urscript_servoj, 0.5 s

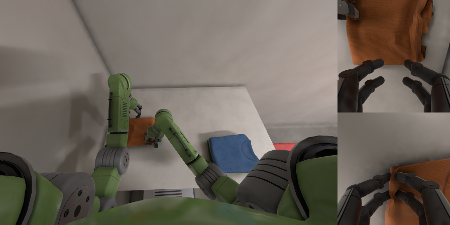R joints -35 -19 43 84 56 -119 -10, 368 88 28, 1 33 -94, 1 94 33, 2, tips 18 -10 144, 18 8 143, -18 9 144, -18 -9 144. L joints -2 -13 68 61 112 155 24, 494 192 115, 0 3 -100, 1 100 3, 34, tips 18 25 147, 18 -25 147, -18 -25 146, -18 25 146. Torso joints 693. Base. Head -3 58. Camera 101 -3 745, 53 -3 -85, -5 -100 0
servoj([-0.6187, -0.3274, 0.7523, 1.4745, 0.9748, -2.0813, -0.1729]) # right
rq_move(250) # right
set_thumb([0.018, -0.010, 0.144]) # right
set_index([0.018, 0.008, 0.143]) # right
set_middle([-0.018, 0.009, 0.144]) # right
set_ring([-0.018, -0.009, 0.144]) # right
servoj([-0.0351, -0.2217, 1.1816, 1.0561, 1.9479, 2.7074, 0.4210]) # left
rq_move(186) # left
set_thumb([0.018, 0.025, 0.147]) # left
set_index([0.018, -0.025, 0.147]) # left
set_middle([-0.018, -0.025, 0.146]) # left
set_ring([-0.018, 0.025, 0.146]) # left
set_torso([0.693])
set_base([0.000, 0.000, 0.0000])
set_head([-0.0515, 1.0110])

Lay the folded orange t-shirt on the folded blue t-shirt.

servoj([-0.4720, -0.4061, 0.6801, 1.5731, 1.1046, -1.8812, -0.4202]) # right
rq_move(255) # right
set_thumb([0.018, 0.008, 0.135]) # right
set_index([0.018, -0.017, 0.129]) # right
set_middle([-0.018, -0.017, 0.129]) # right
set_ring([-0.018, 0.017, 0.129]) # right
servoj([-0.2213, -0.1522, 1.0411, 1.0990, 1.9300, 2.6756, 0.6139]) # left
rq_move(177) # left
set_thumb([0.018, 0.028, 0.147]) # left
set_index([0.018, -0.027, 0.147]) # left
set_middle([-0.018, -0.027, 0.146]) # left
set_ring([-0.018, 0.027, 0.147]) # left
